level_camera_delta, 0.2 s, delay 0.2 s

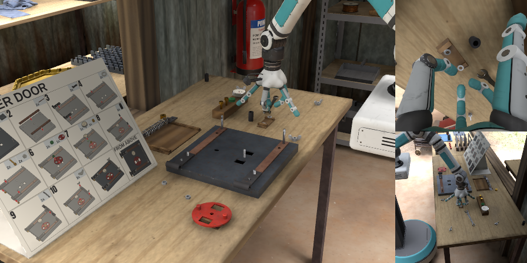R 243 657 1509, 0 100 0, 52 0 85, 32, tips 0 -25 133, 109 -35 133, 14 19 133, -14 19 133, -112 -36 130. Base. Camera 704, -1 44 90, 100 3 0

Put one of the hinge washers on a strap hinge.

R500507499500500500498t500502499i504499496m500499500r500500500l499500499 B500500500
